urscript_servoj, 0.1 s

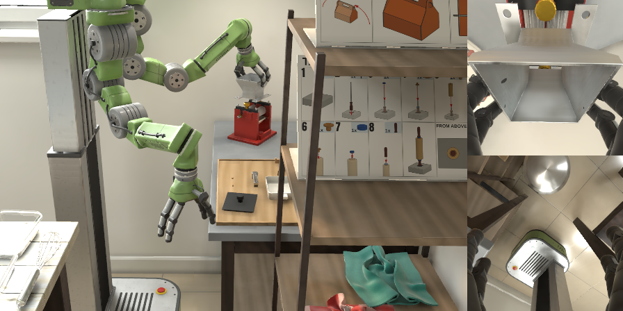R joints 52 -29 79 53 134 129 -138, 315 -493 87, 0 0 -100, -76 -65 0, 126, tips 18 -74 147, 18 74 147, -18 74 147, -18 -74 147. L joints 16 -8 65 73 34 -138 -5, 523 403 254, 25 39 -88, -85 53 0, 84, tips 19 51 147, 18 -49 147, -18 -55 147, -18 54 147. Torso joints 807. Base. Camera 429 -1801 869, 1 92 -40, 100 0 2
servoj([0.9021, -0.5118, 1.3826, 0.9253, 2.3385, 2.2446, -2.4129]) # right
rq_move(0) # right
set_thumb([0.018, -0.074, 0.147]) # right
set_index([0.018, 0.074, 0.147]) # right
set_middle([-0.018, 0.074, 0.147]) # right
set_ring([-0.018, -0.074, 0.147]) # right
servoj([0.2741, -0.1378, 1.1375, 1.2795, 0.5882, -2.4162, -0.0793]) # left
rq_move(84) # left
set_thumb([0.019, 0.051, 0.147]) # left
set_index([0.018, -0.049, 0.147]) # left
set_middle([-0.018, -0.055, 0.147]) # left
set_ring([-0.018, 0.054, 0.147]) # left
set_torso([0.807])
set_base([0.000, 0.000, 0.0000])

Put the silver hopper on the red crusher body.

servoj([0.2704, -0.1371, 1.1249, 1.2886, 0.5711, -2.3994, -0.0885]) # left
rq_move(114) # left
set_thumb([0.019, 0.028, 0.146]) # left
set_index([0.018, -0.007, 0.139]) # left
set_middle([-0.018, -0.009, 0.140]) # left
set_ring([-0.018, 0.009, 0.140]) # left
set_base([0.000, 0.000, 0.0001])
